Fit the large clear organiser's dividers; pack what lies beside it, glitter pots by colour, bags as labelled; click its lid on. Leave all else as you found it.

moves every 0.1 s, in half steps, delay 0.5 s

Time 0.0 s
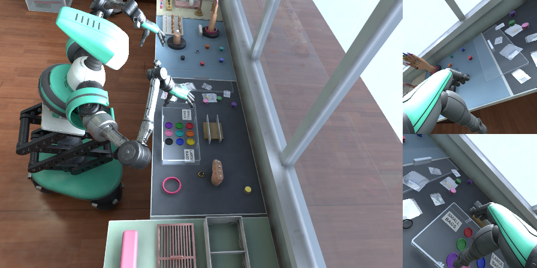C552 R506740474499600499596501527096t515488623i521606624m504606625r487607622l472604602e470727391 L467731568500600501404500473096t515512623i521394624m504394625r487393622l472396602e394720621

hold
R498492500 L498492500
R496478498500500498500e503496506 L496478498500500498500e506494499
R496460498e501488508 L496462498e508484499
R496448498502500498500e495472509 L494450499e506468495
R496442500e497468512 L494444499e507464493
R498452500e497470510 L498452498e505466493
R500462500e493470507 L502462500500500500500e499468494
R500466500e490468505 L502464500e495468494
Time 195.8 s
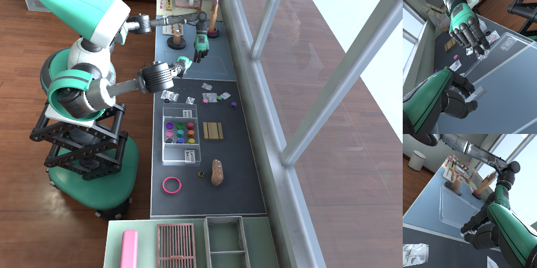C552 R506749546506593537519462591000t513540624i526547625m505554629r490543556l478542551e481670436 L526751575500600500493500600007t515465624i524442626m506443625r490458556l478458551e447721595

hold
hold
hold
hold
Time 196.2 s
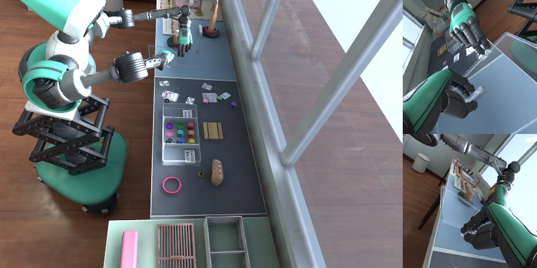C552 R483748553508593537518462591000t513539624i526547625m505554629r490543556l478542551e461670443 L504750582501600500493500600007t515465624i524442626m506443625r490458556l478458551e426720601

hold
hold
hold
hold
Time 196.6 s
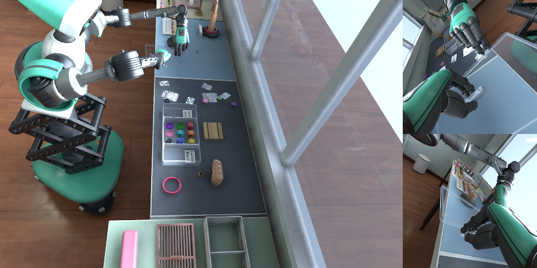C552 R481749554507593537518462591000t513539624i526547625m505554629r490543556l478542551e458670444 L502750583500600500493500600007t515465624i524442626m506443625r490458556l478458551e423721602

hold
R498498500500500500500 L498498500500500500500
hold
R500500498
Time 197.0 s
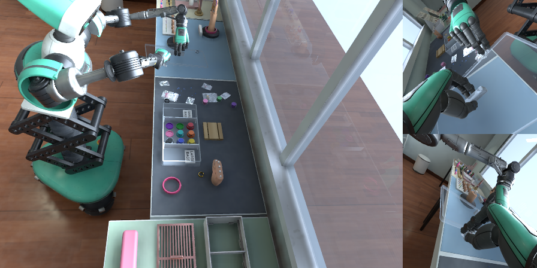C552 R480748554507593537518462591000t513540624i526547625m505554629r490543556l478542551e458670444 L501750584501600500493500600007t515465624i524442626m506443625r490458556l478458551e423720602

hold
L500496500
hold
hold
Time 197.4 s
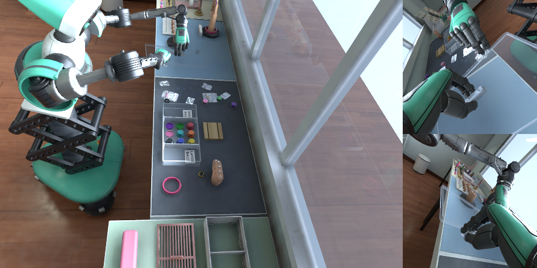C552 R481748554507593537518462591000t513540624i526547625m505554629r490543556l478542551e458670444 L501750583500600500492500600007t515465624i524443626m506443625r490458556l478458551e423721602

hold
hold
hold
hold
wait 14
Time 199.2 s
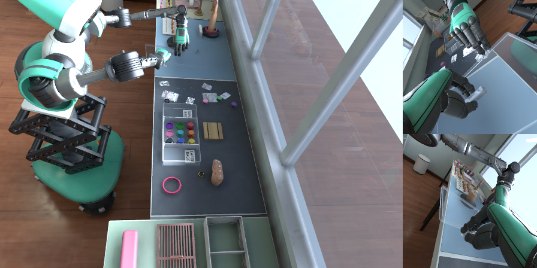C552 R481748554507593537518462591000t513540624i526547625m505554629r490543556l478542551e458670444 L501750583500600500492500600007t515465624i524443626m506443625r490458556l478458551e423721602

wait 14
R489502495 L488498501
R478506496 L476502500
R465514495e489482515 L464506499
R459520496e491488515 L460512498
R457528494e494496519 L458518498
R459534494e496500516 L458524498
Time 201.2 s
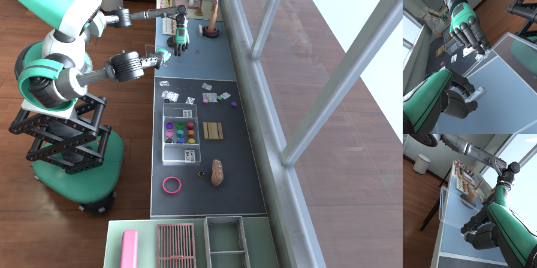C552 R480748554507593537518462591000t512540624i526547625m505554629r490543556l478542551e458669445 L501750583500600500492500600007t515465624i524443626m506444625r490458556l478458551e422721603

R465540495e502514516 L466526497
R474540496e505522514 L474524498t497483494i497512495m500505498
R484534498e507524507 L484520500
R490530497e508524501 L490518499
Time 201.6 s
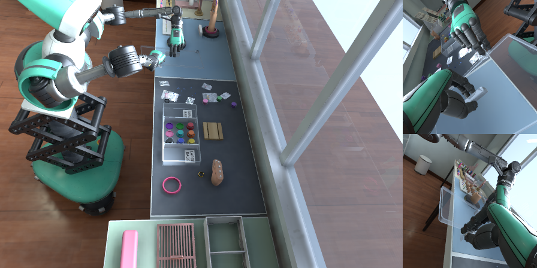C552 R472753554507592537518462591000t512540624i526546624m505554629r490543556l478542551e456667448 L493754583500600500492500600007t515465624i524443626m506444625r490457556l478458551e413720607

R496526498e508522499 L496516498
R500518498e506518499 L500510500
R500512498e504510498 L500506502
Re500500500 L500502502
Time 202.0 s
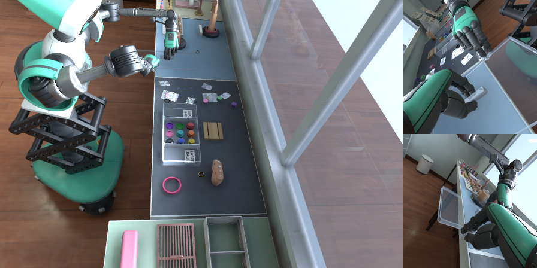C552 R466760554507592537518462591000t512540624i526546624m505554629r490543556l478542551e457669450 L487759582500600500492500600007t515465624i523443626m506443625r490458556l478458551e407718609

hold
hold
hold
hold
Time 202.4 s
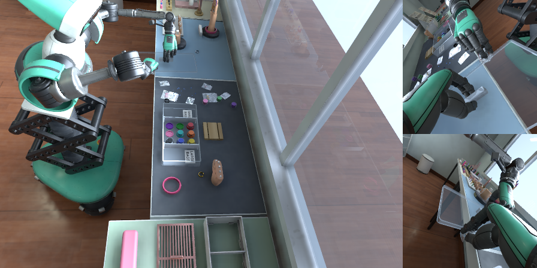C552 R465765554507593537518462591000t512540624i526546624m505554629r490543556l478542551e458674450 L486762582500600500493500600007t515465624i523443626m507443625r490457556l478458551e405718610

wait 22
Lt499484494
hold
hold
hold
hold
hold
hold
hold
hold
hold
hold
hold
hold
R496500498e500498498 L496500500
R492500497e502502496 L492500501
R490500497e502504498 L490500501
R492502497e502504498 L490500501
Re502504498 L494504501
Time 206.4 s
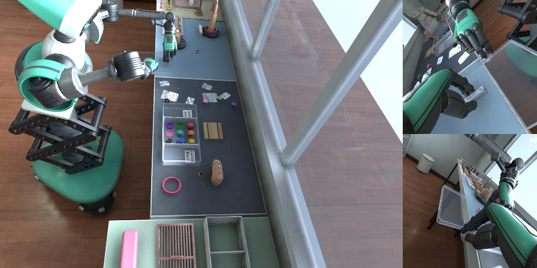C552 R465765554507593537518462591000t512540624i526547625m505554629r490543556l478542551e458675450 L486762582500600500493500600007t515464624i523442626m507443625r490458556l478458551e405718610

R498504498e504508496 L498506500
R500506498e504508496 L498508500
R500508498e504512498 L500512502
R500512498e504512498 L500514502
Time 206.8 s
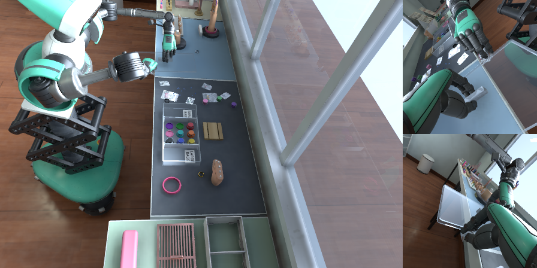C552 R464765554507593537518462591000t512540624i526547625m505554629r490543556l478542551e459675450 L485762582501600500493500600007t515464624i523442626m507443625r490458556l478458551e404717610

R500514498e504514498 L498516502
R500516500498500500500e504516500
R500518500 L500516502i498511496
R500520500
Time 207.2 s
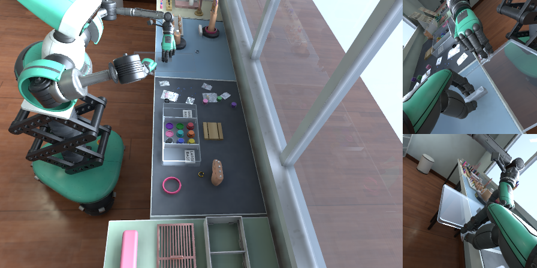C552 R463765554507592538518462591000t512540624i526547625m505554629r490543556l478542551e459677449 L484763582501600500493500600007t515464624i523443625m507443625r490458556l478458551e403716611

R500522502
R500526500
R500528500
hold
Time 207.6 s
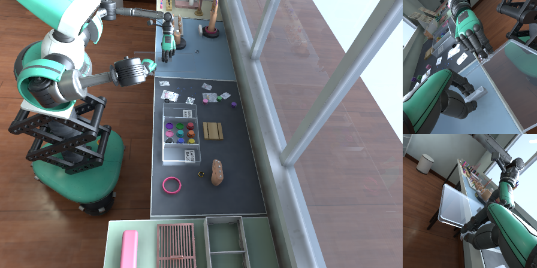C552 R464766553508592538518461590000t512540624i526547625m505553629r490543556l478542551e460679448 L484763582501600500493500600006t515465624i523443625m507443625r490458556l478458551e403716610

hold
hold
hold
hold
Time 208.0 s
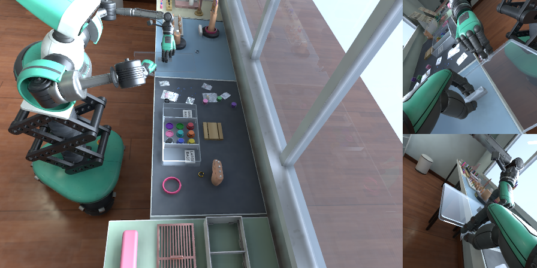C552 R464767553509592539518460590000t513540624i526547625m505553628r490543556l478542551e461680448 L484763582501600500493500600007t514465624i522443625m507443625r490458556l478458551e404717610

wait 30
R500518500
R500510498494500505500
R500508496506500501500e511532473
R499506494522500498500e522582436
R499504492532498495500
R501506492536500495500
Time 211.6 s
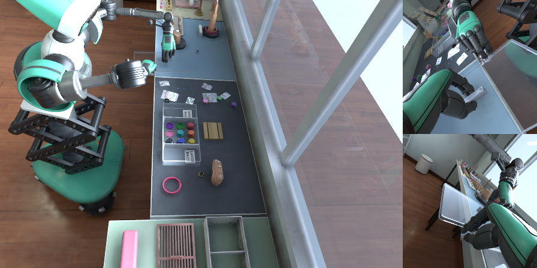C552 R464767553509591539517460590000t513540624i526547625m505553628r490543556l478542551e461680447 L484763582501600500493500600007t514465624i522443625m507443625r490458556l478458551e404717610

R501508494538500494500
R501508494534500495500e474636434
R503508494522502496500
hold
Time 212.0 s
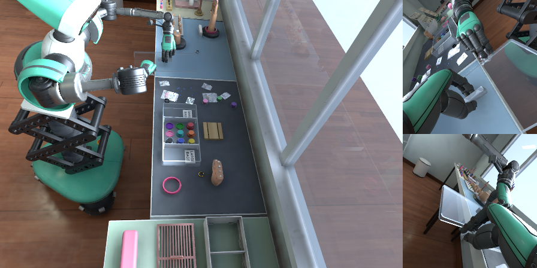C552 R464767553510588546517453587000t513540624i526547625m505553628r490543556l478542551e463688441 L484763582501600500493500600007t515464624i523442625m507443625r490457556l478458551e403717610

R502504500502500500500
Lt500485494i499511496
hold
hold
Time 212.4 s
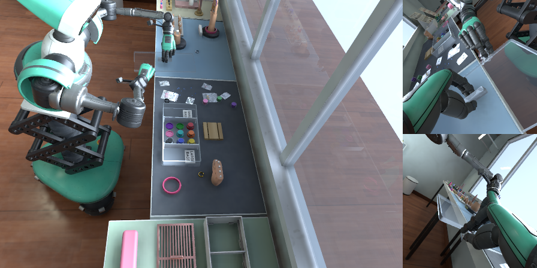C552 R464767552513574566514432572000t513540624i526547625m505553628r490543556l478542551e461714427 L484763582501600500493500600007t515464624i523442625m507443625r490458556l478458551e403717610

hold
hold
hold
hold
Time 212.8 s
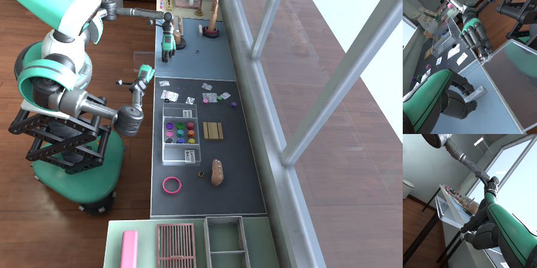C552 R464767552514571569513429569000t513540624i526547625m505553628r490543556l478542551e460719424 L484763582501600500493500600007t515464624i523442625m507443625r490457556l478458551e403717610

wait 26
Lt501485495m499506498
hold
hold
hold
hold
hold
hold
hold
hold
hold
hold
hold
hold
hold
hold
hold
hold
hold
hold
hold
hold
hold
Lt500485495
hold
hold
hold
hold
hold
hold
hold
hold
hold
hold
hold
hold
hold
hold
R502506498t505527488i493489495m499481489
R502508498t505530486i493487494m499479488
R504510498t506531485i493485493m498478487
R502510500i497482492
R502512500
R502512500 Lt499485495
R502514498
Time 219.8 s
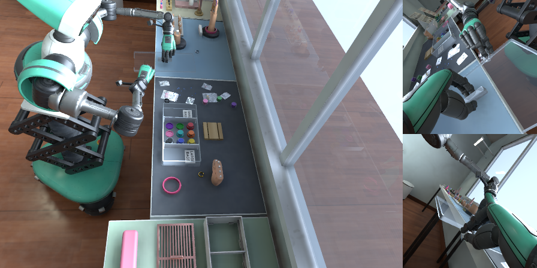C552 R464768552514571569514429569000t513540624i525548625m505553628r490543556l478542551e460719424 L484763582501600500493500600007t515465623i523443625m506443625r490458556l478458551e404717610

R500514498
R500514498
R500514498
Rt507532484
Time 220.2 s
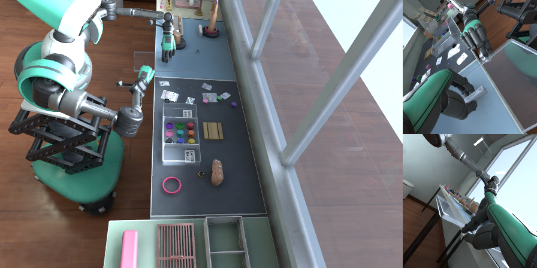C552 R464769552514570570513429569000t512539624i524548625m508554629r490543556l478542551e459721424 L484763582501600500493500600007t515465623i523443625m506443625r490458556l478458551e404717610

hold
hold
hold
hold
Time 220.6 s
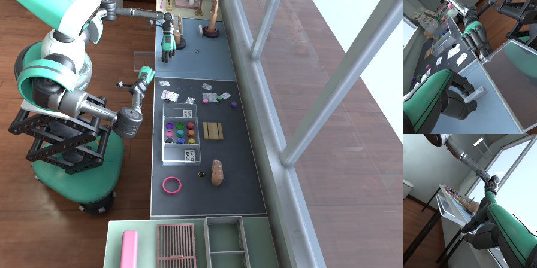C552 R464770552515570570513429569000t512539624i524549625m508554629r490543556l478542551e459722424 L484763582501600500493500600007t515465623i523443625m506443625r490458556l478458551e404717610

hold
hold
hold
hold
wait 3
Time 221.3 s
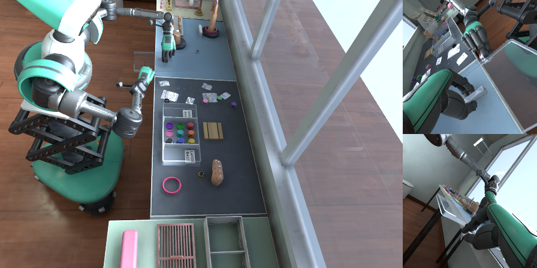C552 R464770552515570570513429569000t511539624i524548625m508554629r490543556l478542551e459722424 L484763582501600500493500600007t515465623i523443625m506443625r490457556l478458551e404717610

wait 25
Lt499486495i498512495
hold
hold
hold
hold
hold
R496510498
R490512499 L500518502
R488512497
R488512497t509531485 L500520502t502484495i499509497m500507497
R496514498
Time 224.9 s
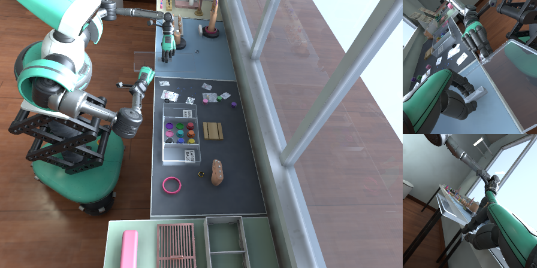C552 R464770552515570570513429569000t510540624i523547625m508555629r490543556l478542551e459722424 L484763582501600500493500600007t515465623i523443625m506444625r490458556l478458551e404717610

R504514500
R510516501
R514516501
R504514500
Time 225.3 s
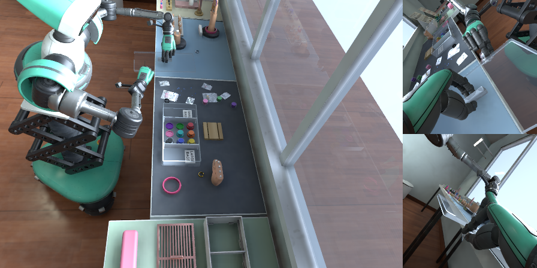C552 R463770552515570570513428569000t510541624i523547625m508555629r490543556l478542551e459722424 L484763582501600500493500600007t515465623i523443625m506444625r490457556l478458551e404717610

R494514501
R486514499 L498520502
R482514500i495486493
R490514501
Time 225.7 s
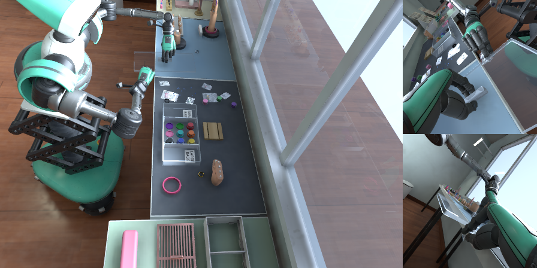C552 R464771552515570570513428569000t509541624i523547625m508555629r490543556l478542551e458723424 L485763582501600500493500600006t516465624i524443625m507444624r490458556l478458551e404717610

R500518502
R506518503
R510518503
R504518504
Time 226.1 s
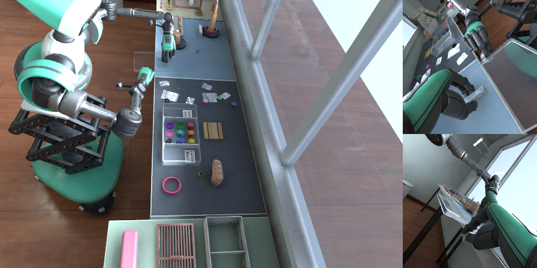C552 R464771552515570570514428568000t509541624i523547624m508555629r490543556l478542551e458723424 L485763582501600500493500600006t516465624i524443625m507444624r490457556l478458551e404717610

R500518502
R498518502
hold
hold
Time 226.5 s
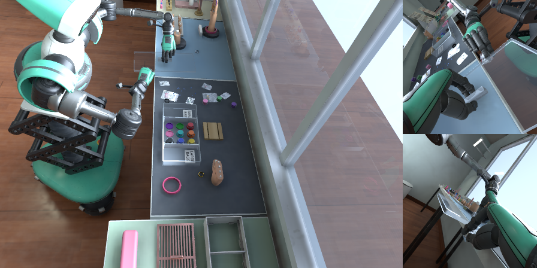C552 R464771552515569570513428568000t509541624i524545624m508556629r490543556l478542551e458724425 L484763582501600500493500600007t515465624i524443625m507444624r490458556l478458551e404717610

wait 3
R498518500
R500516496
R499516494
R499516492
R499514490
R499514490t510529486
R501514490
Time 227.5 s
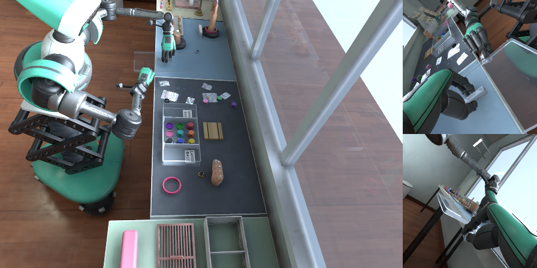C552 R465771552515569571513428568000t509541623i524545624m508556629r490543556l478542551e458725424 L484763582501600500493500600007t516465624i524443625m507444624r490458556l478458551e404717610

R501514490
R501512490
hold
hold
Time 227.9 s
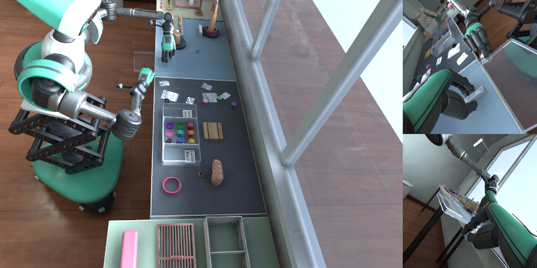C552 R464771551515570570513428568000t508543623i524545624m509558630r490543556l478542551e458724423 L484763582501600500493500600006t516465624i524443625m507444624r490458556l478458551e404717610

R500514496
hold
hold
hold
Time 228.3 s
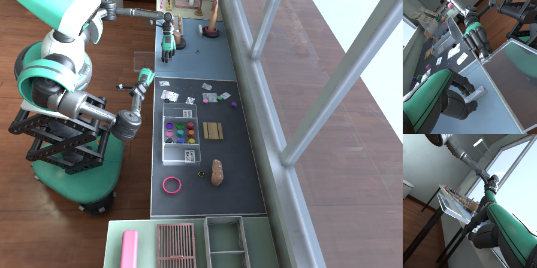C552 R465771550515570570513428568000t507546622i523543623m509560631r490543556l478542551e458724422 L484763582501600500493500600006t516465624i524443625m507444624r490458556l478458551e404717610

hold
R501508492
R501504486
R500500484
R500498484
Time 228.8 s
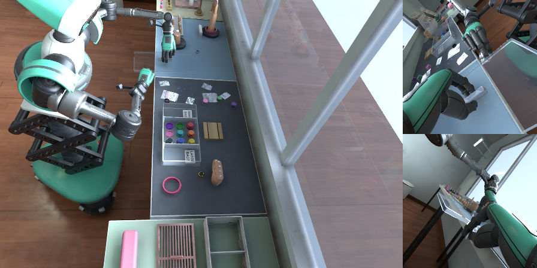C552 R464771550515570570513428569000t507547622i523543623m509560631r490543556l478542551e458724422 L484763582501600500493500600006t516465624i524443625m507444624r490458556l478458551e404717610

R502496484
R502494484
R502492484
R502490484i496491495
R502488484
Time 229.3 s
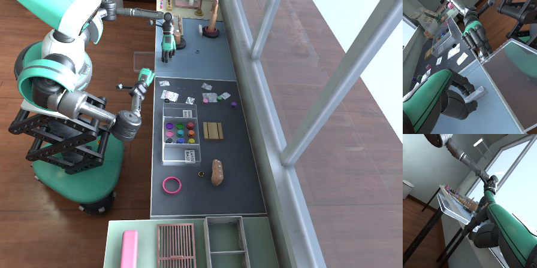C552 R464770549514570570513429569000t507548621i523543623m509561631r490543556l478542551e458723421 L484763582501600500493500600006t516465624i524443625m507444624r490458556l478458551e404717610

R501488486m494469483
R501488488t512522489
R503488488i497491495
hold
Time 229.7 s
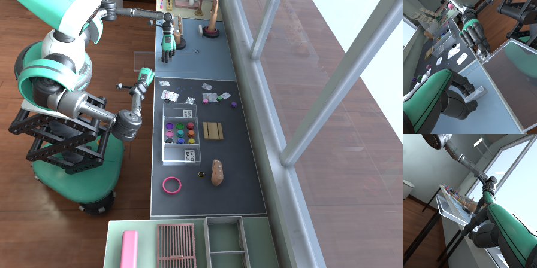C552 R464768548514571570513429569000t506549621i523542623m510561632r490543556l478542551e459720419 L485763582501600499493501600006t516464623i524443625m507443625r490458556l478458551e404717610

hold
hold
L498520504
hold
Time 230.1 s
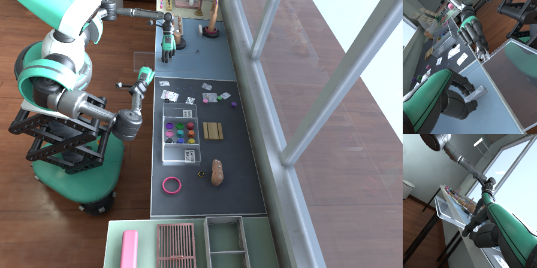C552 R464766547514571569513429570000t505549621i521541622m509561632r490543556l478542551e459718418 L485763582501600499493501600006t516464623i524442625m507443625r490458556l478458551e404717610

hold
hold
hold
hold
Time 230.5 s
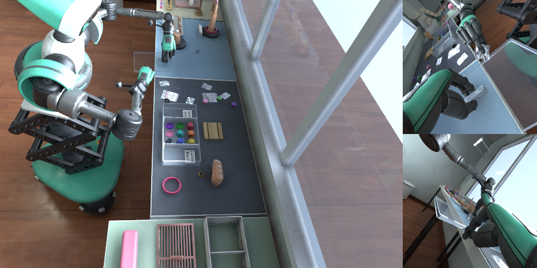C552 R464765546514571569514430570000t507551620i520536619m509562632r490543556l478542551e459718418 L485763581501600499493501600006t516464623i524442625m507443625r490457556l478458551e404717610

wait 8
R503498492
R503498490
R503498488
R503496488
R503496488
R503498486
R503498486
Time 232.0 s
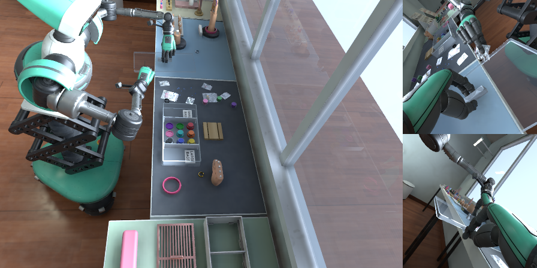C552 R464765546514571569514430570000t508551620i520536619m509562632r490543556l478542551e459718418 L485763581501600499493501600006t516464623i524442625m507443625r490457556l478458551e404717610

R503496486
hold
Ri499497498
hold
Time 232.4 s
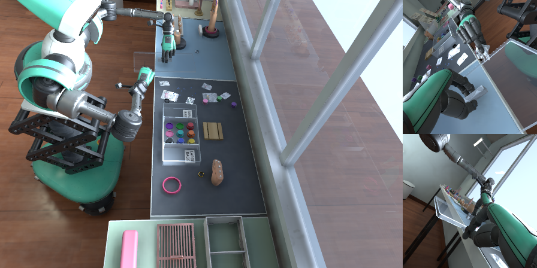C552 R464765545514571569513430570000t508551620i520536620m509563632r490543556l478542551e459718417 L485763581501600499493501600006t516464623i524442625m507443625r490458556l478458551e404717610

hold
hold
hold
Ri499497499
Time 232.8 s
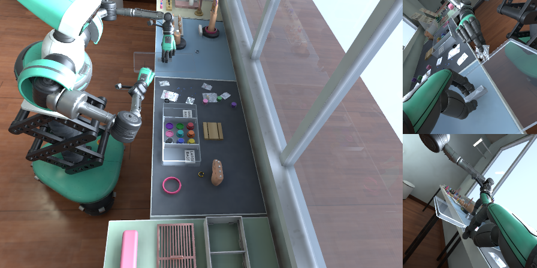C552 R465765544514571569513429570000t508552620i520537620m509563632r490543556l478542551e459718416 L485763581501600499493501600006t516464623i524442625m507443625r490458556l478458551e404717610

hold
hold
Ri498495497
hold
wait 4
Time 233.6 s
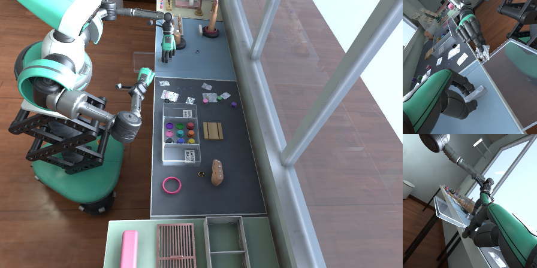C552 R464765544514571569513429570000t508552620i520538621m509563632r490543556l478542551e459718415 L485763581501600499493501600006t516464623i524442625m507443625r490458556l478458551e404717610

hold
hold
hold
hold
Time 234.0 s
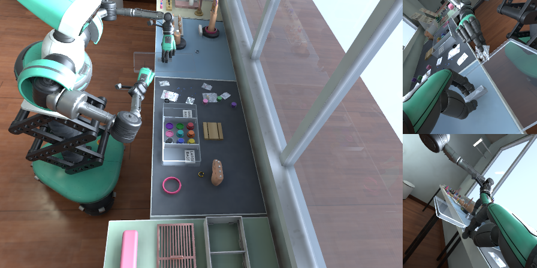C552 R464765544514571569513429570000t508552620i520537620m509563632r490543556l478542551e459718415 L485763581501600499493501600006t516464623i524442625m507443625r490458556l478458551e404717610

hold
hold
hold
hold
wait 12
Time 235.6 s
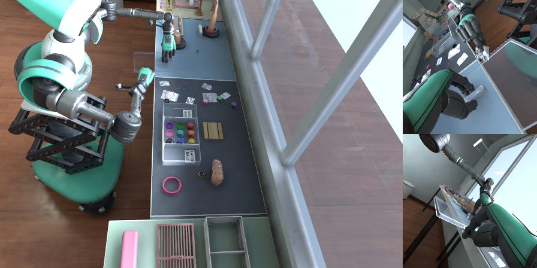C552 R464765543514571569513429570000t508552620i520537620m509563632r490543556l478542551e459717415 L485763581501600499493501600006t516464623i524442625m507443625r490458556l478458551e404717610

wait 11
R504502496
R502510498504504500500
R500518500508506499500
R500524502514508497500
R500530502520510494500
R500534504524514494500
R499536508526514494500
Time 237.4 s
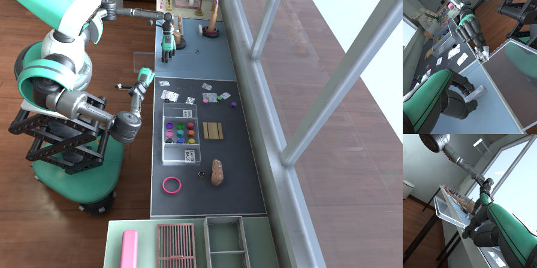C552 R465765543514571569513429569000t509552620i520537620m509562632r490543556l478542551e459718415 L485763581501600499493501600006t516464623i524442625m507443625r490457556l478458551e404717610

R497534512527514493500
R497530514525514492500
R499522508516510495500
hold
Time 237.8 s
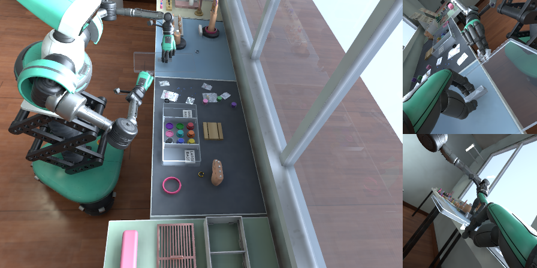C552 R465770544521562576515421560000t509552620i520537620m509562632r490543556l478542551e455728415 L485763581501600499493501600006t516464623i524442625m507443625r490458556l478458551e404717610

R500508500
hold
hold
R501516508510504497500
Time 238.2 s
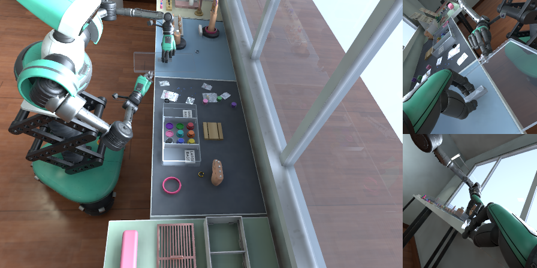C552 R464775547531545583515411543000t509552620i520537620m509562632r490543556l478542551e448739420 L485763581501600499493501600006t516464623i524442625m507443625r490458556l478458551e404717610

R500524516519508492500
R498526520523510492500e477532552
R498524520521510492500
R500520520513506493500
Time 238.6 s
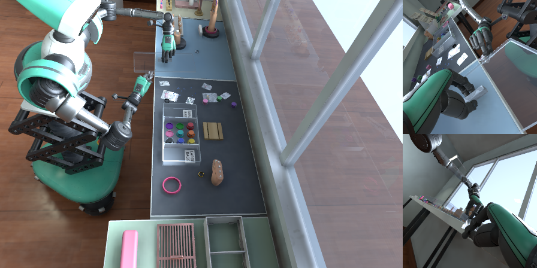C552 R464775547532544584515410541000t509552620i520537620m509562632r490543556l478542551e447741422 L485763581501600499493501600006t516464623i524442625m507443625r490457556l478458551e404717610

R500518516508502495500
R499514510
hold
hold
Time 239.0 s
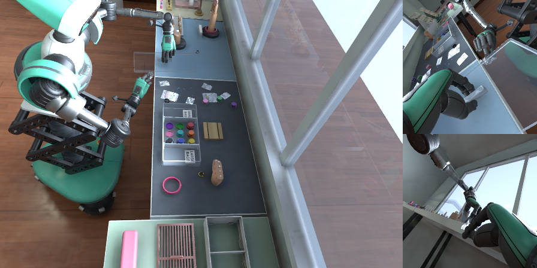C552 R464778551539530587512405527000t509552620i520537620m509562632r490543556l478542551e444745428 L485763581501600499493501600006t516464623i524442625m507443625r490458556l478458551e404717610

hold
hold
hold
hold
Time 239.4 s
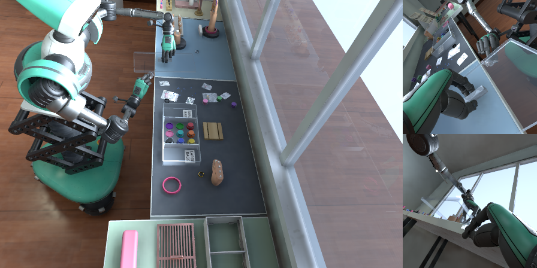C552 R464779553542522588509403521000t509552620i520537620m508562632r490543556l478542551e441748435 L485763581501600500493500600006t516464623i524442625m507443625r490457556l478458551e404717610

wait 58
R502510502498500502500
hold
hold
hold
hold
